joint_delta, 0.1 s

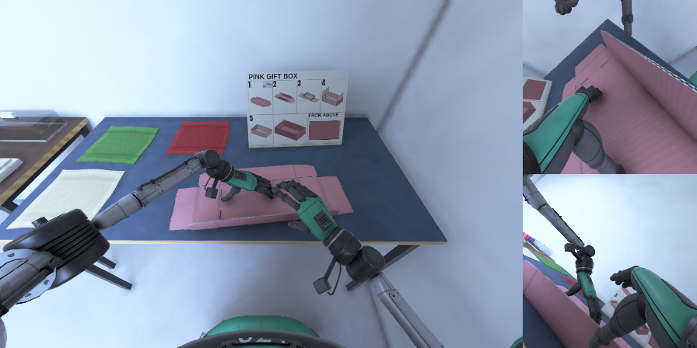R joints -21 26 -15 118 124 -17 -108, 404 -64 114, 62 53 -58, 44 37 82, 96, tips 15 -12 123, 21 106 124, 4 106 125, -13 107 122, -28 104 102. L joints 49 25 -60 67 84 -59 -63, 508 48 -2, 1 -2 -100, -8 100 -2, 96, tips 15 36 106, 21 -130 107, 4 -130 108, -13 -131 104, -31 -125 83. Torso joints 302. Base. Head 0 44. Camera 110 0 576, 67 0 -74, 0 -100 0

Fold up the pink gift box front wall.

R510531480511490540528499t500506501i500494501m500494500r500494500l500496502 L506501493505491487511500t499499501i500501501m503507504r500500500l500500500 B500500500 E501499
